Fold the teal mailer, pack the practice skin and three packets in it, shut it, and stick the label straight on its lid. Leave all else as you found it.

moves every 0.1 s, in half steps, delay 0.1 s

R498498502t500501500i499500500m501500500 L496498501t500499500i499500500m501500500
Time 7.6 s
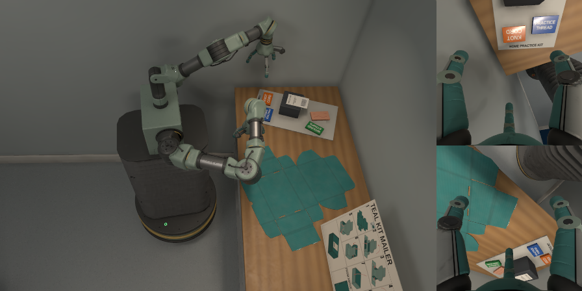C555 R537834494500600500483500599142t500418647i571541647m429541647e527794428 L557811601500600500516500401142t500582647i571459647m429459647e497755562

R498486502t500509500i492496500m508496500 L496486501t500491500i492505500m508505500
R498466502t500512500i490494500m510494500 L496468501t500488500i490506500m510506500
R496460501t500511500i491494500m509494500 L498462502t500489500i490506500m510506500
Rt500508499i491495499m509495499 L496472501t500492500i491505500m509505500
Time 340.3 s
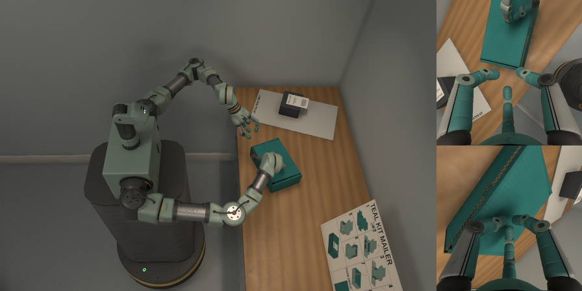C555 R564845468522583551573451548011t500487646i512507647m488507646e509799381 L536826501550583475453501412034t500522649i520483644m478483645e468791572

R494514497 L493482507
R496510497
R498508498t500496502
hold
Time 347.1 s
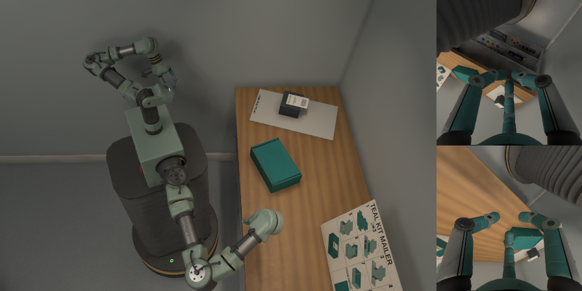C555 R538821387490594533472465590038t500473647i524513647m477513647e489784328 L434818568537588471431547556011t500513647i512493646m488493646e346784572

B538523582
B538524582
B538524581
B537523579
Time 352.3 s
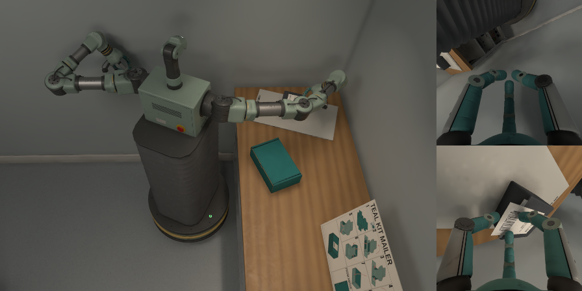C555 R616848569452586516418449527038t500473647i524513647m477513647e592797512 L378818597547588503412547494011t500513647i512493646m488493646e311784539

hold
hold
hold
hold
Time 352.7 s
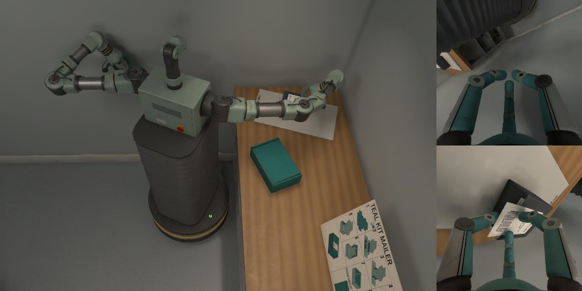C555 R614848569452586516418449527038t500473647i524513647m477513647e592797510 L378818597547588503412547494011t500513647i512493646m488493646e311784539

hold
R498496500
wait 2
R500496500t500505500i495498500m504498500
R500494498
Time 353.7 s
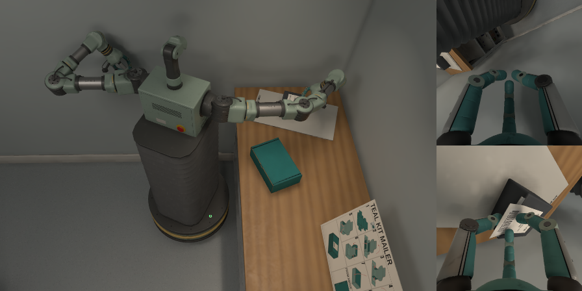C555 R615847569452586516418449527025t500480647i518511647m482511647e592797511 L378818597547588503412547494011t500513647i512493646m488493646e311784539

R501492496t500505500i495497500m505498500
R503492496t500505500i495497500m505498500
R502492498t500505500i495497500m505498500
R502492498t500505500i495497500m505497500
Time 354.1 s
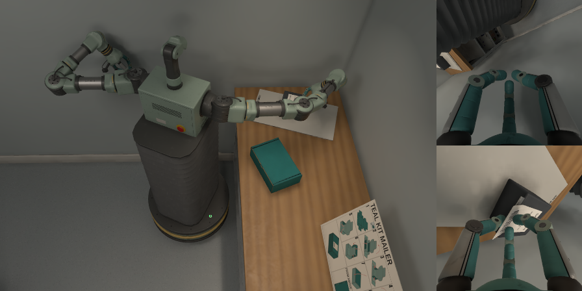C555 R615847569452586516418449527014t500486647i513508647m487508647e592796511 L378818597547588503412547494011t500513647i512493646m488493646e311784539

R502492498t500506500i495497500m505497500
R503492496t500504500i499499500m505497500
Rt500500499i501499499m505496499
Rt500503498i497497498m502497498
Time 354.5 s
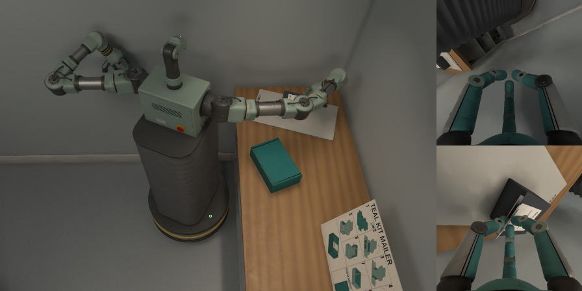C555 R616846569451586516418449527006t500490648i510507648m491507648e592796512 L377818597547588503412547494011t500513647i512493646m488493646e311784539

Rt500514492i482489489m516489489
Rt500525485i470482477m527482476
R501498496500500500500t500531478i465478466m533478466
hold
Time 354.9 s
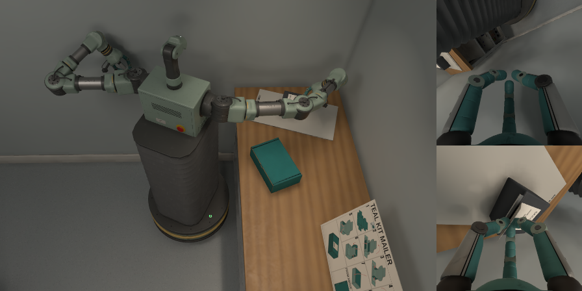C555 R615845569451586516419449527000t500494645i505506646m495506646e592795512 L377818597547588503412547494011t500513647i512493646m488493646e311784539

hold
Rt500526480
hold
hold
R498484498499500496500
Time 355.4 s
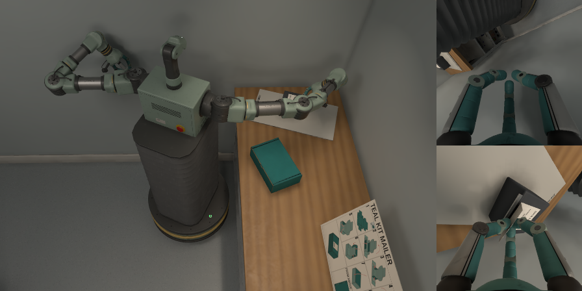C555 R615845569451585517419448527000t500496645i505506645m495506646e592796512 L377818597547588503412547494011t500513647i512493646m488493646e311784539

R494464499497500491500
R488448500496500489500
R482440501496500487500
R477440504496500485500
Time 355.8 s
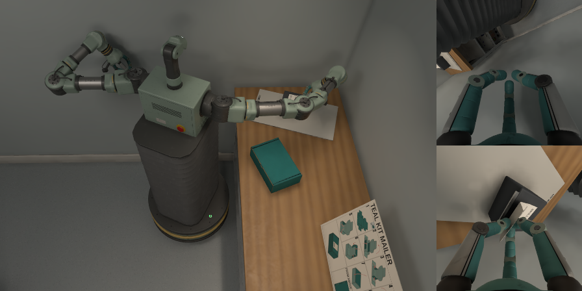C555 R615841569454587515417451527000t500495645i505505645m495505645e592793510 L378818597547588503412547494011t500513647i512493646m488493646e311784539

R475440506496500485500
R472442508494500485500
R475442506494500485500
R475442506496500487500
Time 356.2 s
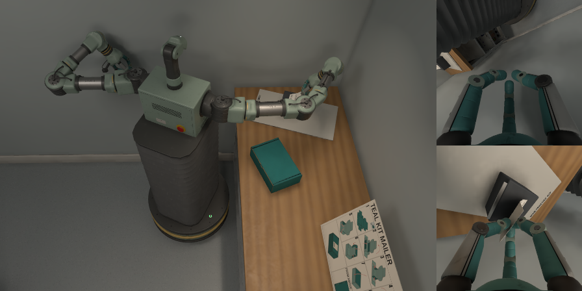C555 R611832570461591513413459529000t500495645i505505645m495505645e593789507 L378818597547588503412547494011t500513647i512493646m488493646e311784539

R477442504498500489500
R477442504497500491500
R478444499497504491500
R474458459495518493500
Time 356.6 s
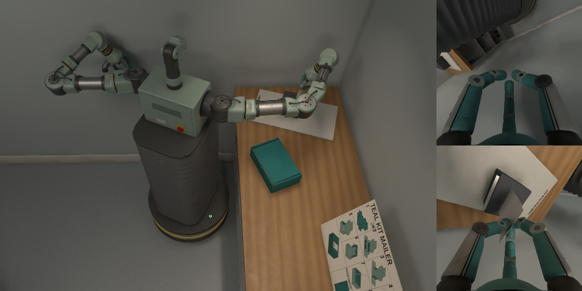C555 R608822572468594511411466530000t500495645i505505645m495505645e593785506 L378818597547588503412547494011t500513647i512493646m488493646e311784539

R471476414495536493500i469479468
R466488379495548493500
R465492365497554495500
R463494363497554495500
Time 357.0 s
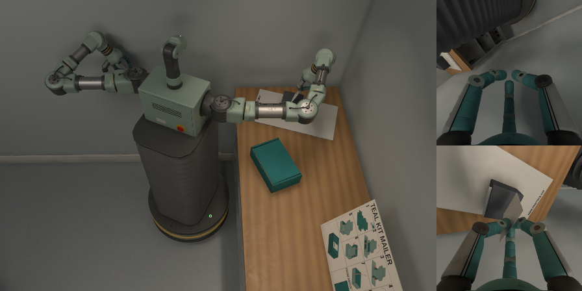C555 R603817561475596513415472545000t500495645i505505645m495505645e592783492 L378818597547588503412547494011t500513647i512493646m488493646e311784539

R462496370496556497500
R459496400500558498500
R456496434506560501500
R450498468512560504500
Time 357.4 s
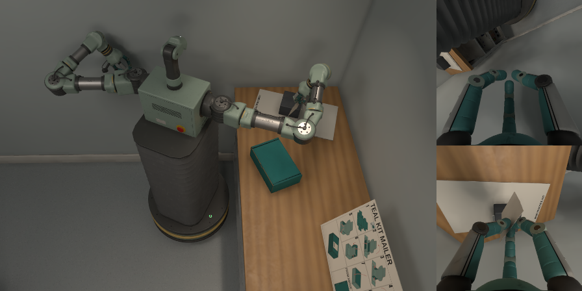C555 R598817540483597519433474570000t500495645i505505645m495505645e586785467 L378818597547588503412547494011t500513647i512493646m488493646e311784539

R447498488513562506500
R447498500515562506500e468512446 Le500500502
R447498504517564507500
R446498506519564505500
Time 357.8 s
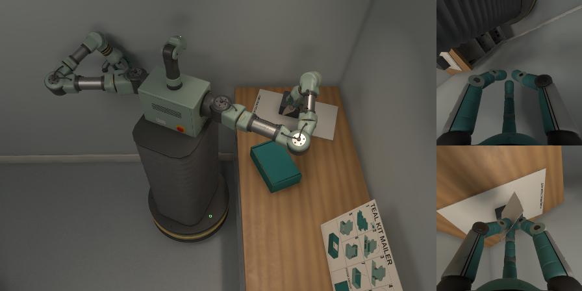C555 R590817537490595531463468587000t500495645i505505645m495505645e579786455 L378818597547588503412547494011t500513647i512493646m488493646e311784540

R444498505519564505500
R444498505519562505500
R448498506517558507500e476506474
R463498504513542506500
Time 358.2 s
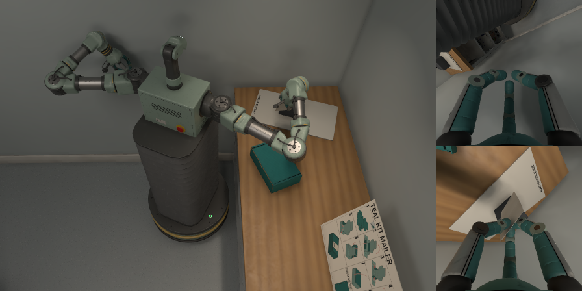C555 R581817538501591542497458591000t500495645i505505645m495505645e574787448 L378818597547588503412547494011t500513647i512493646m488493646e311784540

hold
hold
R498498500500502500500
hold
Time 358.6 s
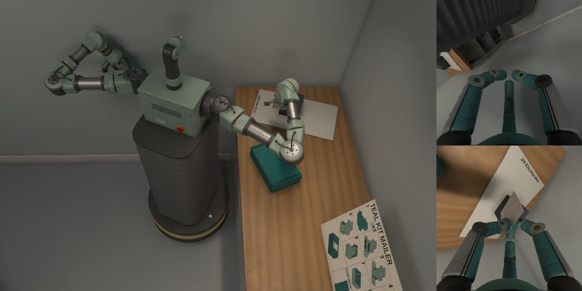C555 R577817539507588547515453587000t500495645i505505645m495505645e573788445 L377818597547588503412547494011t500513647i512493646m488493646e311784540

hold
hold
R500498498 B499499498
B495498491
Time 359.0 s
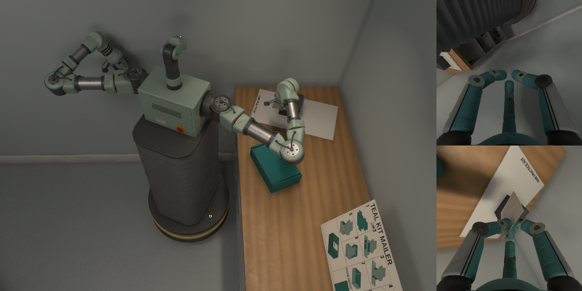C555 R576817539508588546515453587000t500495645i505505645m495505645e573788446 L378818597547588503412547494011t500513647i512493646m488493646e311784540

B489496481
B484494471
B478492461
B473491453
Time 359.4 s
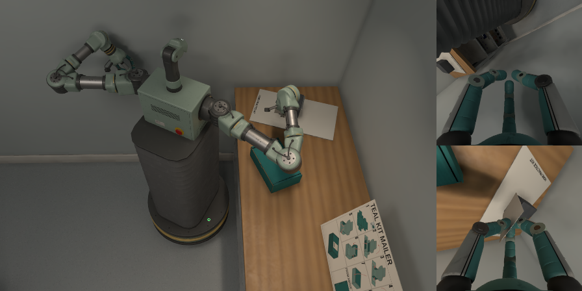C555 R577817525511588545521453586000t500495645i505505645m495505645e568788434 L383818596547588500412547500011t500513647i512493646m488493646e312784542

B468489445
B465488438
B461487431
B458487426
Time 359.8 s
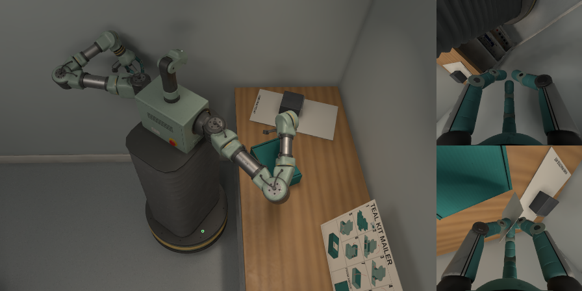C555 R575817487518588543535453581000t500495645i505505645m495505645e552788402 L396818591546588492413547515011t500513647i512493646m488493646e317784549

B456486423
B455486421
B455485419
B455485419
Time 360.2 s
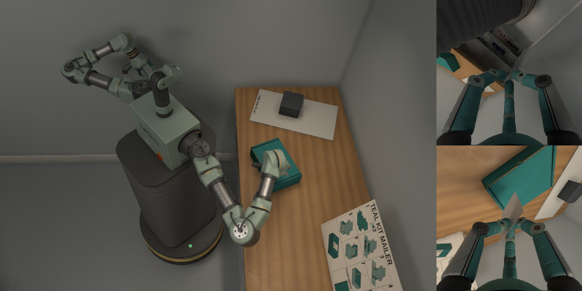C555 R562817438528588538553453570000t500495645i505505645m495505645e520788362 L412818581543588481419547535011t500513647i512493646m488493646e325784559

B455486421
B456486425
B459487429
B463488434
